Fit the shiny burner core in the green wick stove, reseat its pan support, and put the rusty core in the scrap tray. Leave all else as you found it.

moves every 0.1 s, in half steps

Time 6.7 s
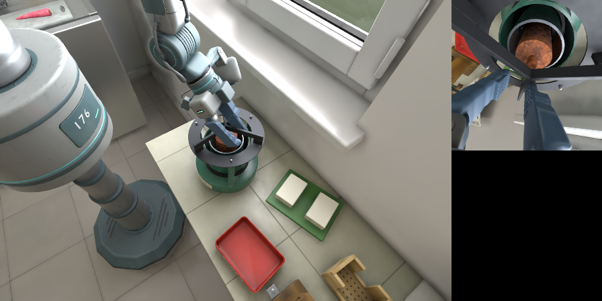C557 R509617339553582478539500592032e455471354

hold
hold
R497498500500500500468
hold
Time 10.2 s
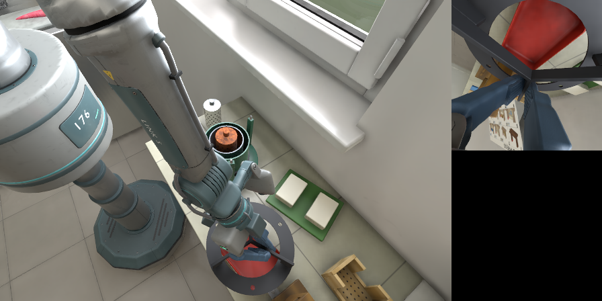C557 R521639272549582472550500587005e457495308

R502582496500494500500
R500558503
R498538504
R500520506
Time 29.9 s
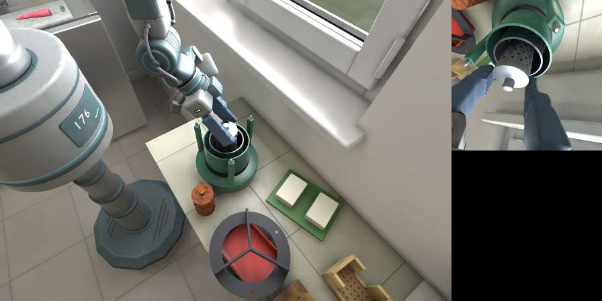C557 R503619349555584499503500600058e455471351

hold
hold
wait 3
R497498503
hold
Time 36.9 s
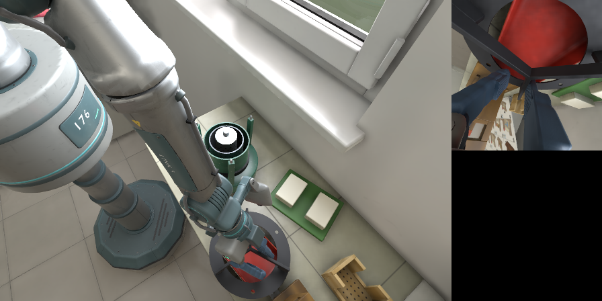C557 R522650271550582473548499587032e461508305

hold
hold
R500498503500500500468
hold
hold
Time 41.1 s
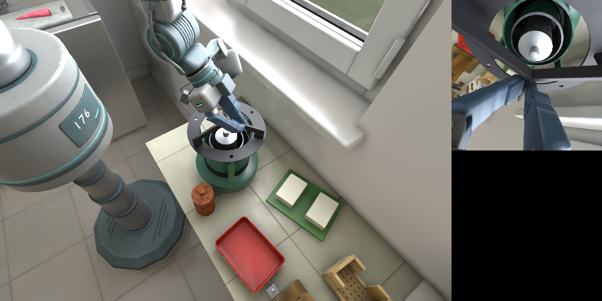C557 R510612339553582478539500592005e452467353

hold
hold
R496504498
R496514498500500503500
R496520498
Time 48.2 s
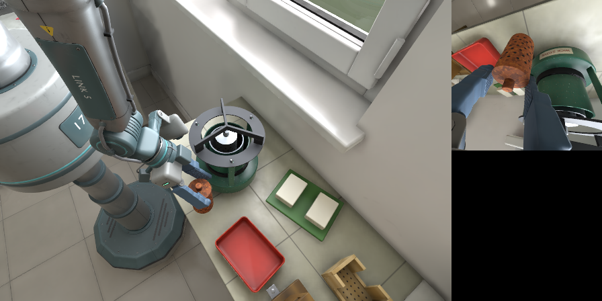C557 R485632314554584501497500600058e454485311

R500398463499526498500
R519400455499530498500
R539408450497530500500
R566428448497528500500
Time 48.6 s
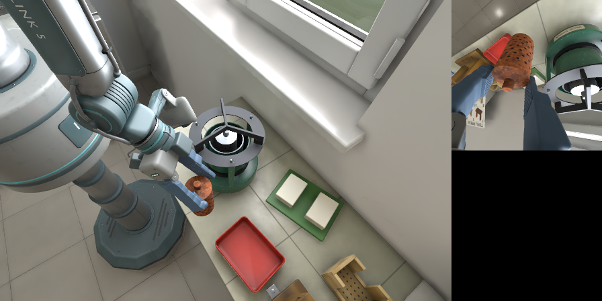C557 R491613305554584490518501598058e443467317

R580448446497526500500
R589474438500526500500
R588492434500526500500
R583516431502526499500
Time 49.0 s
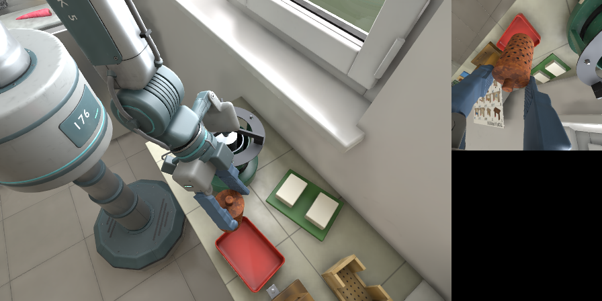C557 R509609292550584480535501594058e443465320

R576534432500524497500
R563556435502524496500
R550574441502524496500
R531590457502524496500
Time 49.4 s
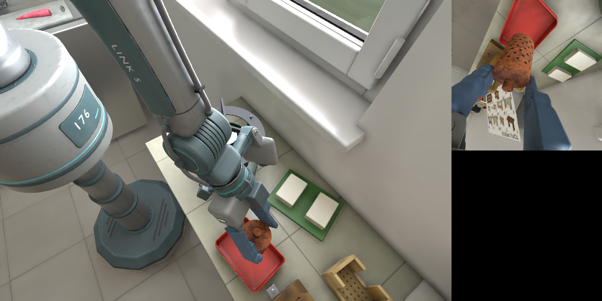C557 R521621279548584474550498586058e452479315

R516598473500520497500
R505592488499516498500
R499576496497510503500
R494552500
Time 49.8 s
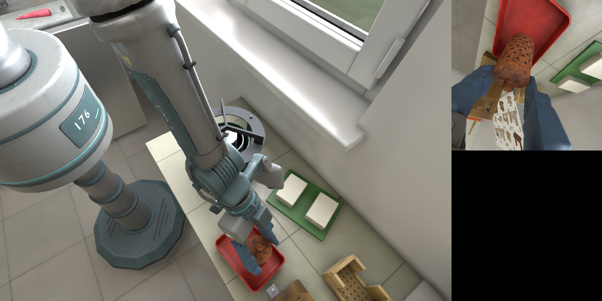C557 R523639276545584469559498581058e460495312

R494534502
R494520502
R497510503499500498513
R498504501
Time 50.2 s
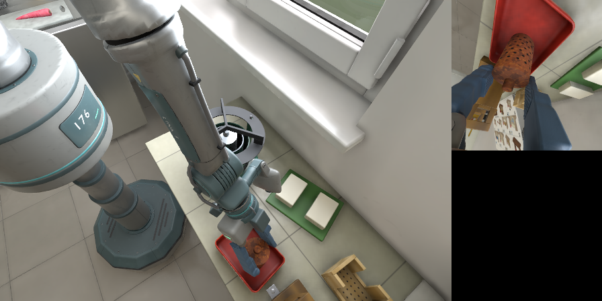C557 R523642276545583468559499581058e461500312

hold
hold
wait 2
R497496503
hold
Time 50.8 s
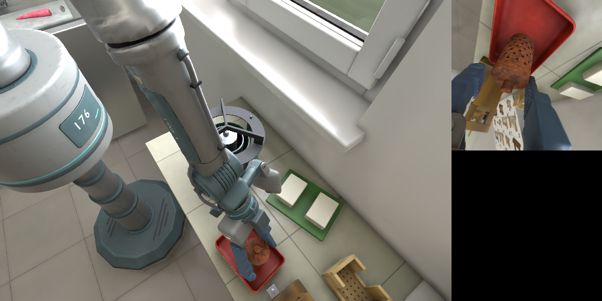C557 R523643276545584469559499581071e462501312

R498490504
R500478506
R498458507
R494436511
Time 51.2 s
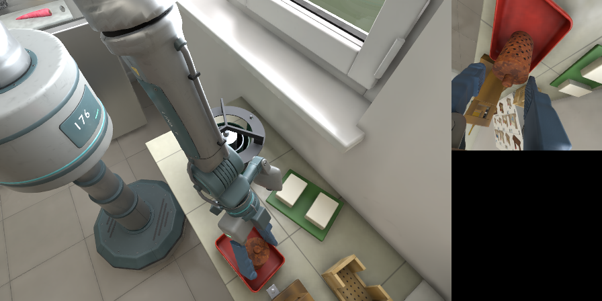C557 R523640277545584469559499581071e461497313

R479420516502500499500
R454416524
R437428525500500500500
R439444527498500501500
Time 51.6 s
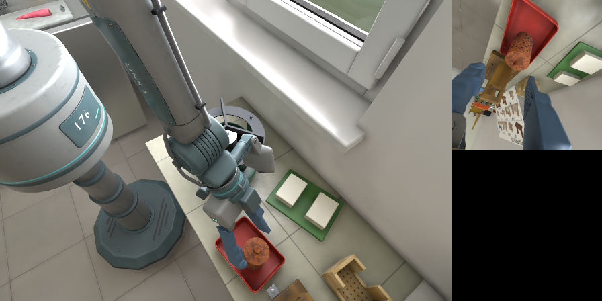C557 R516624281546583469559498581071e454482316

R450462522
R466476516
R477484510
R485490507
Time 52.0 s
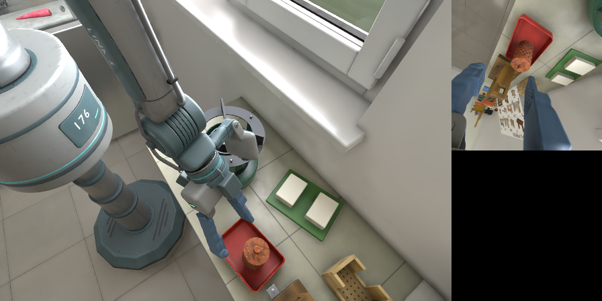C557 R508619284545583469559499581071e450475318

R491492505
hold
hold
hold
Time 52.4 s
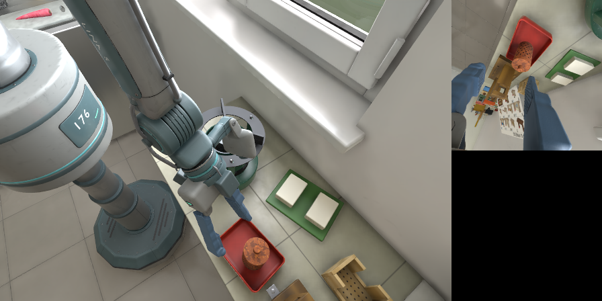C557 R507618284545584469559499581071e450474318

hold
hold
hold
hold
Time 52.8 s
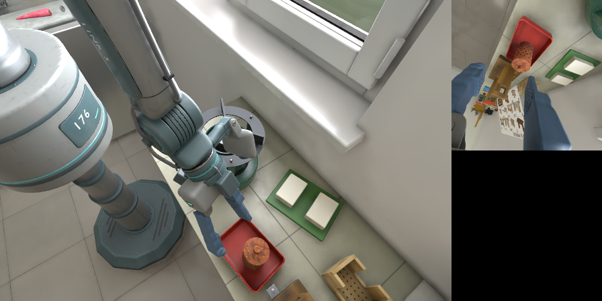C557 R507618284545584469559499581071e450474318

hold
hold
hold
hold
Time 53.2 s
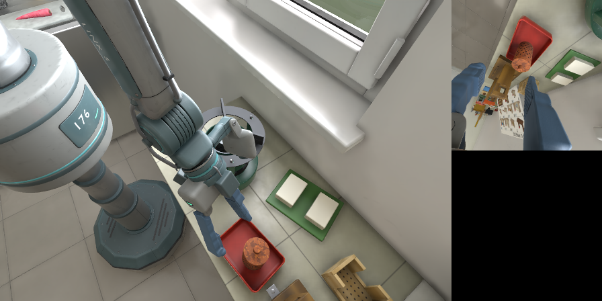C557 R507618284545584469559499581071e450474318

done
